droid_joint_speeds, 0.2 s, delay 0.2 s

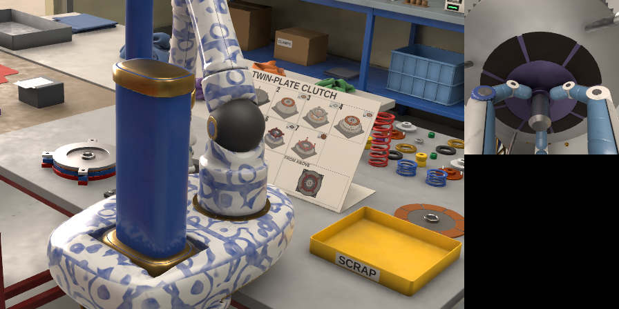R joints -68 34 -6 123 10 24 98, 235 337 61, -1 0 -100, 71 -70 -1, 33, tips 0 -25 130, 19 12 130, -23 13 130. Torso joints 594. Base. Camera -975 -884 822, 70 61 -37, 67 -74 6

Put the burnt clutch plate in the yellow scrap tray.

[-0.04, -0.13, -0.04, 0.01, -0.03, 0.12, 0.03, 0.87, 0.000, 0.000, 0.000, -0.005, -0.001, -0.004, 0.001, 0.000, -0.005, 0.002, 0.000, 0.000, 0.00]
